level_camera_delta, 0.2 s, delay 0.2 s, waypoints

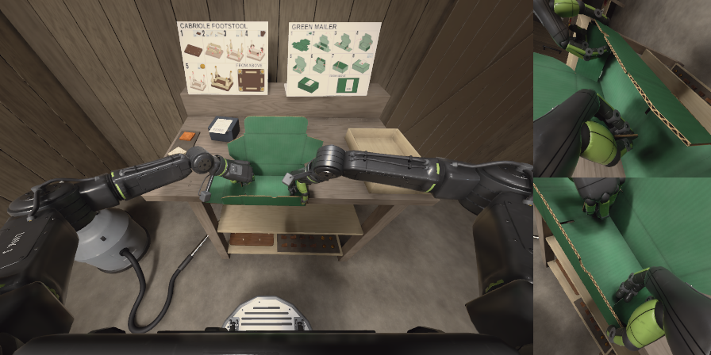R 109 503 357, 9 98 -18, -40 20 90, 43, tips 15 19 124, 24 76 125, 7 77 125, -10 40 65, -21 39 59. L -84 530 442, 1 90 44, -100 0 4, 0, tips 14 -33 124, 22 -44 123, 6 -47 122, -10 -44 55, -22 -42 51. Base. Head 0 49. Camera 1409, 0 75 66, 100 0 0

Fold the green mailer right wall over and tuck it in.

R503503501499503501482t501505500i500497499m499496499r500500495l501500496 L497513499497499500500t507460478i495515491m499513492r500501501l501501500 B500500500 E500499
